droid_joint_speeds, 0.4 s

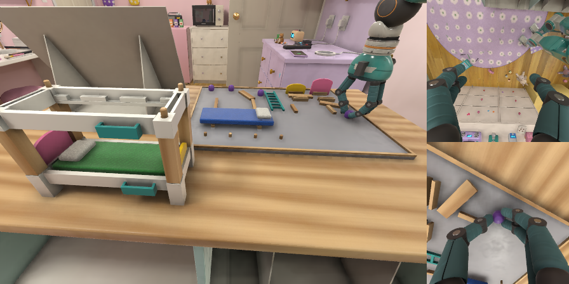R joints 69 110 -113 87 -60 44 -5, 229 -671 829, -1 -1 -100, -94 34 0, 12, tips 0 -16 145, 12 13 147, -12 13 146. L joints 64 112 -39 124 -64 93 -104, 300 389 1097, 0 0 -100, -76 -65 0, 112, tips 0 66 145, 12 -64 147, -12 -64 147. Torso joints 484. Base. Head -46 35. Camera 170 -63 1057, 57 -59 -57, -72 -70 0

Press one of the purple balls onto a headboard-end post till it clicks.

[0.04, 0.08, 0.06, 0.05, -0.06, 0.10, 0.03, 1.00, 0.000, 0.002, -0.001, 0.000, -0.002, -0.001, 0.000, -0.003, 0.000, 0.00, 0.01, 0.00, 0.00, 0.00, 0.00, 0.00, 0.11, 0.000, 0.000, 0.000, 0.000, 0.000, 0.000, 0.000, 0.000, 0.000, 0.000, 0.000, 0.000, 0.000, 0.00, 0.00]
